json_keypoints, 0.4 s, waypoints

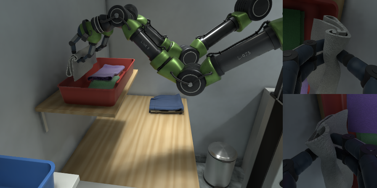R 828 -56 613, 54 0 -84, -84 7 -54, 4, tips 0 -13 145, 12 8 148, -12 7 147. L 826 119 610, 53 1 -85, 84 6 53, 5, tips 0 13 146, 12 -9 147, -12 -8 148. Base. Camera 465 837 806, 13 -89 -43, -99 -14 0
{"right": {"points": [762.7, -55.7, 713.5, 837.6, -57.2, 619.1, 817.7, -55.4, 606.2], "thumb": [0.0, -13.4, 145.3], "index": [11.5, 7.8, 147.6], "middle": [-11.5, 7.1, 147.5]}, "left": {"points": [762.1, 118.0, 711.7, 836.6, 119.5, 616.9, 815.7, 117.9, 603.6], "thumb": [0.0, 13.1, 145.8], "index": [11.5, -9.3, 147.3], "middle": [-11.5, -8.3, 147.6]}, "base": [0.0, 0.0, 0.000]}

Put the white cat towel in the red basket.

{"right": {"points": [772.7, -55.8, 666.5, 845.7, -56.6, 570.7, 828.8, -55.1, 560.0], "thumb": [0.0, 20.8, 124.9], "index": [11.5, -20.1, 131.5], "middle": [-11.5, -21.3, 131.2]}, "left": {"points": [770.8, 118.5, 656.2, 843.1, 119.7, 559.9, 826.3, 118.4, 549.3], "thumb": [0.0, -21.2, 124.4], "index": [11.5, 18.4, 131.9], "middle": [-11.5, 20.1, 131.2]}, "base": [0.0, -0.1, 0.000]}
